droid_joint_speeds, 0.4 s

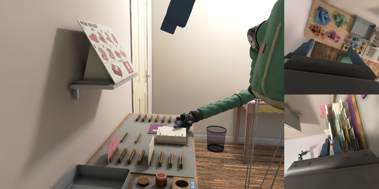R joints -26 44 -8 114 -49 26 -17, 518 -293 81, 65 74 -16, -2 -19 -98, 13. L joints 32 110 -28 104 105 -70 7, 586 761 604, 36 2 -93, 4 -100 0, 110. Torso joints 870. Base. Camera 599 1050 573, 9 -97 -21, -100 -9 -1

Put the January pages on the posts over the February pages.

[-0.07, 0.00, 0.11, -0.02, 0.06, 0.09, -0.04, 0.88, 0.00, 0.00, 0.00, 0.00, 0.00, 0.00, 0.00, 0.00, 0.000, 0.000, 0.000, 0.000]
